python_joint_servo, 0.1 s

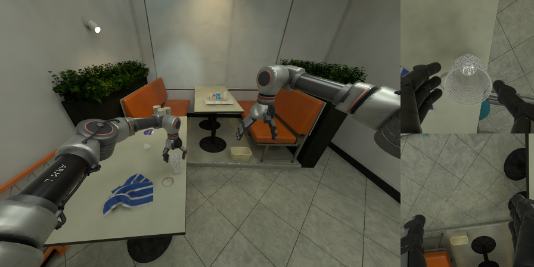R joints 108 25 -98 61 -75 97 126, 649 -166 363, 0 0 -100, 0 100 0, 126, tips 0 -75 145, 23 74 147, 0 74 147, -23 74 147. L joints 93 20 -120 42 -67 74 -61, 721 238 125, 0 2 -100, 19 -98 -2, 79, tips 0 49 145, 23 -47 147, 0 -48 147, -23 -47 147. Torso joints 675. Base. Camera 139 11 677, 84 11 -53, 13 -99 0
right.servo_j([1.883, 0.428, -1.715, 1.066, -1.317, 1.697, 2.204])
right.gripper.move(0.126)
right.move_thumb(0.000, -0.075, 0.145)
right.move_index(0.023, 0.074, 0.147)
right.move_middle(0.000, 0.074, 0.147)
right.move_ring(-0.023, 0.074, 0.147)
left.servo_j([1.618, 0.355, -2.091, 0.741, -1.175, 1.283, -1.062])
left.gripper.move(0.079)
left.move_thumb(0.000, 0.049, 0.145)
left.move_index(0.023, -0.047, 0.147)
left.move_middle(0.000, -0.048, 0.147)
left.move_ring(-0.023, -0.047, 0.147)
torso.move(0.675)
base.move(0.000, 0.000, 0.000)

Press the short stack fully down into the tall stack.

left.servo_j([1.615, 0.354, -2.091, 0.740, -1.176, 1.280, -1.061])
left.move_thumb(0.000, 0.050, 0.145)
left.move_index(0.023, -0.048, 0.147)
